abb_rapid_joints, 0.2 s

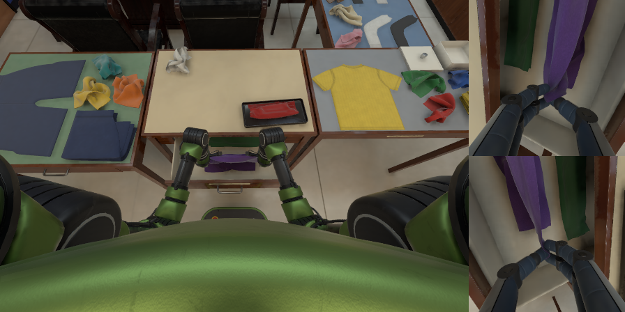R joints -15 -7 101 8 -111 21, 420 -131 776, 36 0 -93, 93 -9 35, 0, tips 0 -5 146, 12 4 147, -12 3 147. L joints -14 -7 102 8 -112 20, 419 137 776, 36 1 -93, -93 -9 -36, 0, tips 0 6 145, 12 -4 148, -12 -1 147. Torso joints 659. Base. Head 0 69. Camera 88 0 1638, 36 0 -93, 0 -100 0
T_ROB_R: MoveAbsJ [-14.5,-7.0,101.0,8.2,-111.4,20.7], vmax, fine, tool0;
T_ROB_R: g_MoveTo 0.0;
T_ROB_R: Set_thumb [0.0,-4.7,145.9];
T_ROB_R: Set_index [11.5,4.5,147.5];
T_ROB_R: Set_middle [-11.5,3.2,147.1];
T_ROB_L: MoveAbsJ [-13.7,-7.5,101.5,8.0,-111.5,20.3], vmax, fine, tool0;
T_ROB_L: g_MoveTo 0.0;
T_ROB_L: Set_thumb [0.0,5.5,145.4];
T_ROB_L: Set_index [11.5,-3.9,147.9];
T_ROB_L: Set_middle [-11.5,-0.9,147.2];
Set_torso [658.7];
Set_base [0.0,0.0,0.0];
Set_head [0.0,68.7];

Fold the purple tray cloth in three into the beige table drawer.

T_ROB_R: MoveAbsJ [-14.7,-7.5,98.9,9.0,-111.5,21.0], vmax, fine, tool0;
T_ROB_R: Set_thumb [0.0,10.4,138.1];
T_ROB_R: Set_index [11.5,-8.6,141.3];
T_ROB_R: Set_middle [-11.5,-7.8,141.8];
T_ROB_L: MoveAbsJ [-13.7,-8.0,99.4,8.9,-111.6,20.4], vmax, fine, tool0;
T_ROB_L: Set_thumb [0.0,-8.1,138.9];
T_ROB_L: Set_index [11.5,9.5,141.3];
T_ROB_L: Set_middle [-11.5,10.6,141.3];
Set_base [-0.2,0.0,0.0];
